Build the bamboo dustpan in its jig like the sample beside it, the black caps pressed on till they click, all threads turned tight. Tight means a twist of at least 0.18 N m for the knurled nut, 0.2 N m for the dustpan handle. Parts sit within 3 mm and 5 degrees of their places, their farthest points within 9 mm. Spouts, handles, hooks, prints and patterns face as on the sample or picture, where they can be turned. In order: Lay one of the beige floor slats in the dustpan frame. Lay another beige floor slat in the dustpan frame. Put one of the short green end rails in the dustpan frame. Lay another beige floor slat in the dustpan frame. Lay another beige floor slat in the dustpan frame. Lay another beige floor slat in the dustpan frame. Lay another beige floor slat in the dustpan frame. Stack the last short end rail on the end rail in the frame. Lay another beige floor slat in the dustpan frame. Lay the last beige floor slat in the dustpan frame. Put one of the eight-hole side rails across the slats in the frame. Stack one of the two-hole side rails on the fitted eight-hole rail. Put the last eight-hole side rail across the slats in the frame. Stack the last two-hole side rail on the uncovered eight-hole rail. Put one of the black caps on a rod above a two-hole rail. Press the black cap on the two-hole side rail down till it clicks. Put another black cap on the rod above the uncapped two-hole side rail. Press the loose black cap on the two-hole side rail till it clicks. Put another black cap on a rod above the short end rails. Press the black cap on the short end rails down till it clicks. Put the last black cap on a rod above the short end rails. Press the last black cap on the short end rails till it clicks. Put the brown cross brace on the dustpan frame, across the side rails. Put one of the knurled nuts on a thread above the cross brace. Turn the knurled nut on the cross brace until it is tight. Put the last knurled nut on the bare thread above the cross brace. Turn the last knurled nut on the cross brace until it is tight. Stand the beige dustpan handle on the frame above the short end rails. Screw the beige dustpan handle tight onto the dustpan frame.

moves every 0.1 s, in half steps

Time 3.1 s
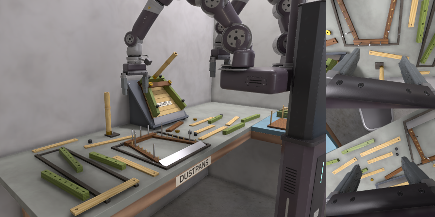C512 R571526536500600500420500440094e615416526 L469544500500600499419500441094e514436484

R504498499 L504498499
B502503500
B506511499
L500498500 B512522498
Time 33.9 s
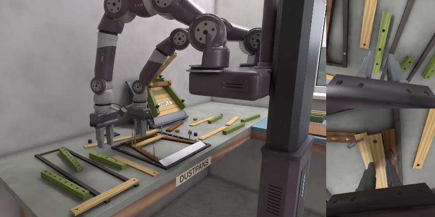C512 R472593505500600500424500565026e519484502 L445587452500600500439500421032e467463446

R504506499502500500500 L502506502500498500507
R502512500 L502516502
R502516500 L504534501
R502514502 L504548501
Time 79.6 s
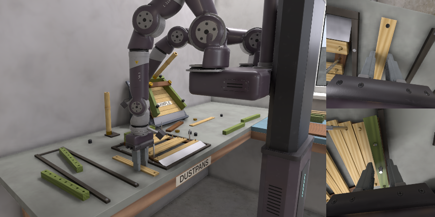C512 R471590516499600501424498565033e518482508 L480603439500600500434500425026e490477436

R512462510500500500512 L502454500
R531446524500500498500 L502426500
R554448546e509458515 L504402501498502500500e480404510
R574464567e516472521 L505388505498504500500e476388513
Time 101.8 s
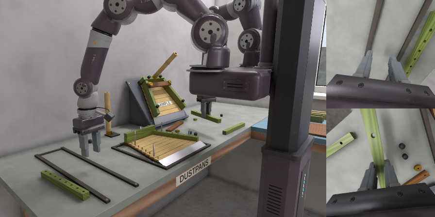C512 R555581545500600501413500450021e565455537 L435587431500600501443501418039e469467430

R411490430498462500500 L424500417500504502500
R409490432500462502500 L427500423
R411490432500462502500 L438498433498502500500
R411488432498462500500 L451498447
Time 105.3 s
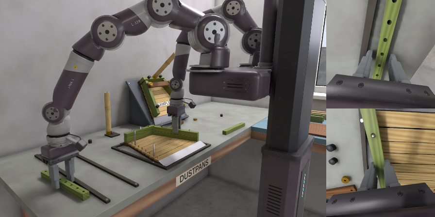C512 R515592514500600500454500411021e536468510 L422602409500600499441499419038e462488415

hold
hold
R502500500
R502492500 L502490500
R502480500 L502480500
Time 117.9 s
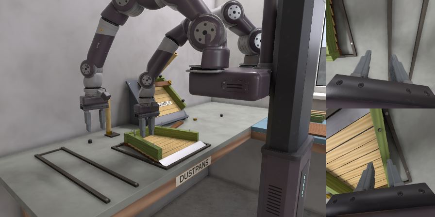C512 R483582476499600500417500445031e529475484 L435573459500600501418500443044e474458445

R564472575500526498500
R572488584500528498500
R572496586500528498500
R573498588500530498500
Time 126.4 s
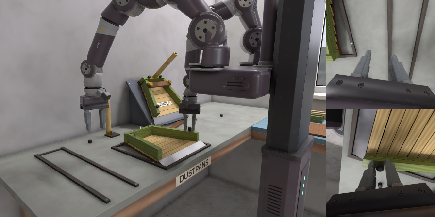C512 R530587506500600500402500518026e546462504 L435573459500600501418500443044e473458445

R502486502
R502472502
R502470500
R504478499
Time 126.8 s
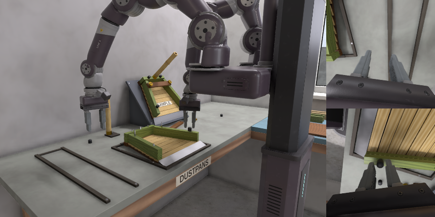C512 R530583506500600500402500518026e547459504 L435573459500600501418500443044e473458445

R502488500
hold
hold
R502498500500500500474
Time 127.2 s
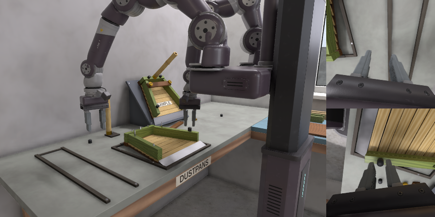C512 R530582506500600500402500518026e548457504 L435573459500600501418500443044e473458445

hold
hold
hold
R502500502
R502508502
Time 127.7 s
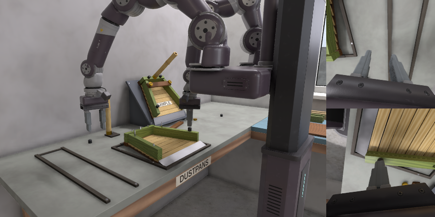C512 R530582506500600500402500518000e548457504 L435573459500600501418500443044e473458445

R502514500
R504520499
R504522499
R504524499
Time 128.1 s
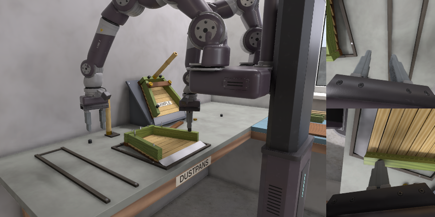C512 R530584506500600500402500518000e547460504 L435573459500600501418500443044e473458445

R504530501
R504532501
R504530501
R504518501
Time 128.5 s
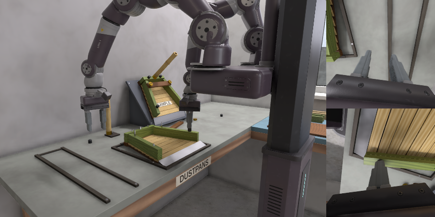C512 R530584506500600501402499518000e547460504 L435573458500600501418500443044e473459446

R504506501
R504498499
R504492499498500500527
hold
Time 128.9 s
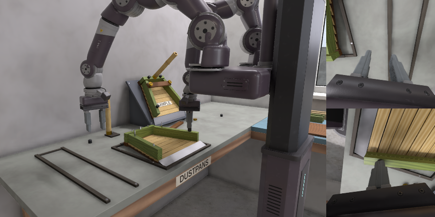C512 R530584506500600500402500518012e547459504 L434573459500600500418500443044e473459445

hold
hold
R502500502
R502508502
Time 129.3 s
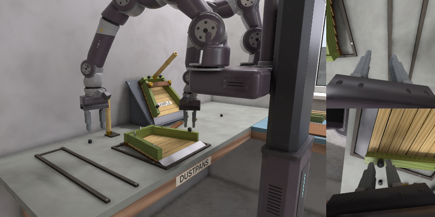C512 R530583506500600500402500518027e547459504 L435573459500600501418500443044e473458445

R502518500
R502520500
R502516500
hold
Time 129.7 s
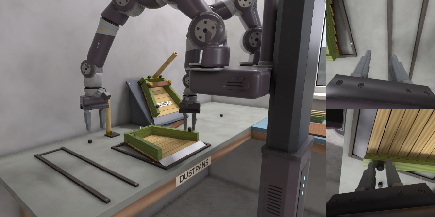C512 R530587506500600500402500518027e545462504 L435573459500600501418500443044e473458445

hold
hold
R502500502500500500473
hold
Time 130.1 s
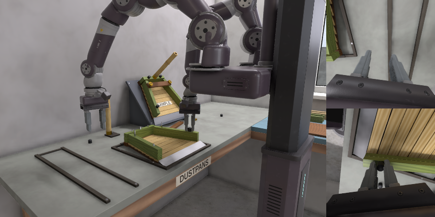C512 R530588506500600500402500518016e545462504 L435573459500600501418500443044e473458445

R502498500
hold
hold
R502496500
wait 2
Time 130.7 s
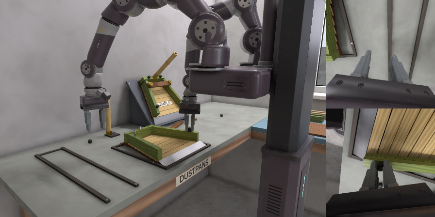C512 R530588506500600500402500518016e545462504 L435573459500600501418500443044e473458445

R502496500500500500513
hold
hold
hold
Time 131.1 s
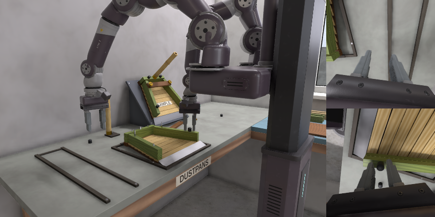C512 R530587506500600500402500518029e545462504 L435573459500600501418500443044e473458445

R502494502
R502484502
R506470509500498502506
R513460522500494500500
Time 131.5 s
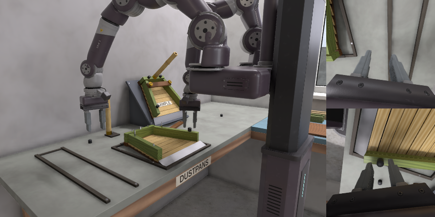C512 R530584507500600500402500518035e547459505 L435573459500600501418500443044e473458445

R521468545500488500500
R533494571500482500500
R539516584500478500500
R538528586500478500500
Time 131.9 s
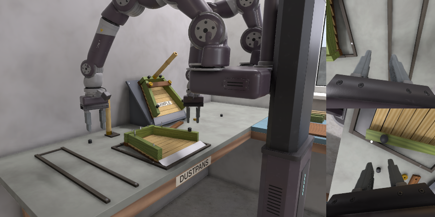C512 R536582522500600499400500504035e551457514 L435573459500600501418500443044e473458445

R533530575502480500500
R529526562502482500500
R523520544502488500500
R514512530502492500500
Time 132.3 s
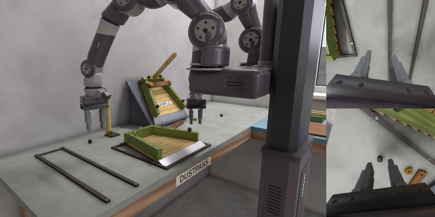C512 R541587534500600500400500494035e554462525 L435573459500600501418500443044e473458445

R509506516
R505502507500498500500
hold
hold
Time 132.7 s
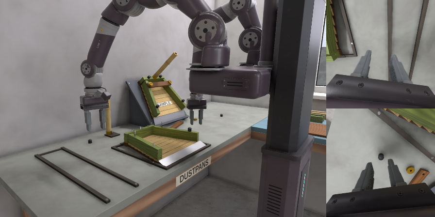C512 R542588535500600500400500492035e554463527 L435573459500600501418500443044e473458445

hold
R500508500
R500518500
R502536500
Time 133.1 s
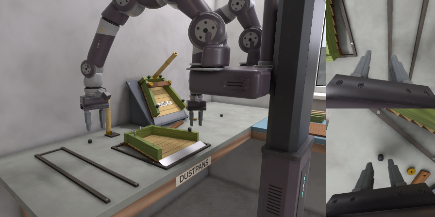C512 R542591535500600500400500492035e554465527 L435573459500600501418500443044e473458445

R502548500
R502552500
R502546500502500502500
R502534500
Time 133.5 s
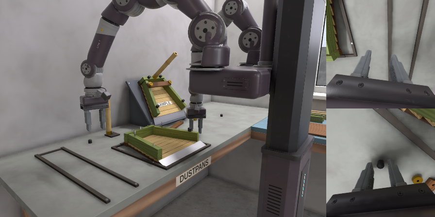C512 R542601536500600500400500492035e551474529 L435573459500600501418500443044e473458445

R502520500
hold
hold
hold
hold
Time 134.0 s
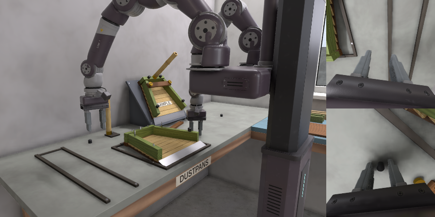C512 R542603536500600500400500492035e551477529 L435573459500600501418500443044e473458445

R502500500500500500465
hold
hold
hold
R502490500
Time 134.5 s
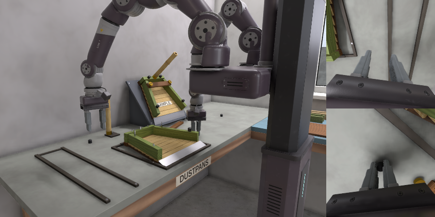C512 R542603536500600500400500492016e551477529 L435573459500600500418500443044e473458445

R502478500
R497456496
R491430494e514438477 Le502502500
R473418479
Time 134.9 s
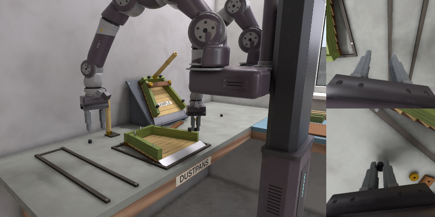C512 R541595535499600501400500492016e553469527 L435573459500600500418500443044e474458445

R451426459
R429446443
R415470431
R413484421
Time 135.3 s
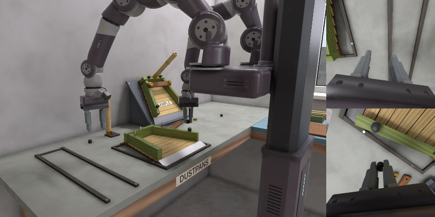C512 R528583524500600501400500492016e549460515 L435573459500600500418500443044e474459445

R418490414
R423490409498500500500
R428490406
R434490403
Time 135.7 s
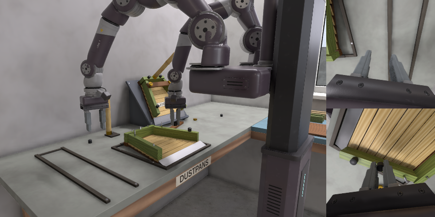C512 R511581506501600501400501492016e541461502 L435573459500600500418500443044e474458445

R439492400
R444492395
R448490392
R452490391
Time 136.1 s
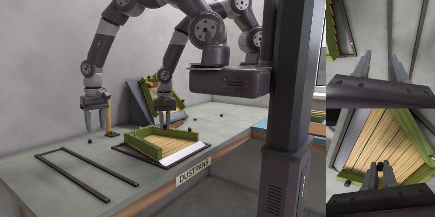C512 R499579485501600501400501492016e537463489 L435573459500600500418500443044e474458445

R456490392
R464492399
R473492414
R481494434
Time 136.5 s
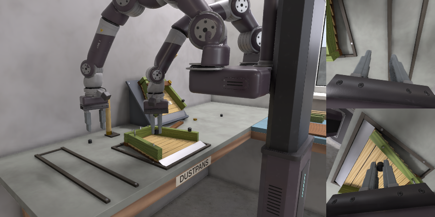C512 R492578464501600501400501492016e534467477 L435573459500600501418500443044e474458445

R487496456498500502500
R493498475
hold
R502498498
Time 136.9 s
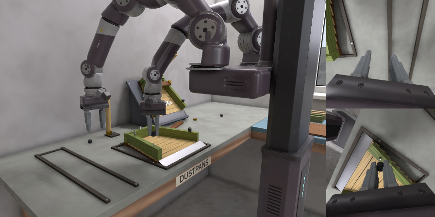C512 R490577458500600500400500492016e534468474 L435573459500600501418500443044e474458445

hold
hold
R502506500
R502516502
R504526501500500502500
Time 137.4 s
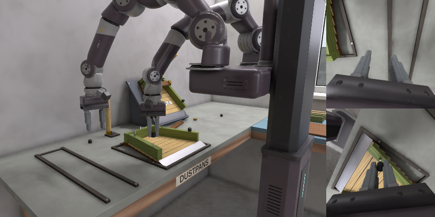C512 R490579458500600500400500492016e533470474 L435573459500600501418500443044e474458445

R504532501
R504526499498500502500
R502518500
R502512502
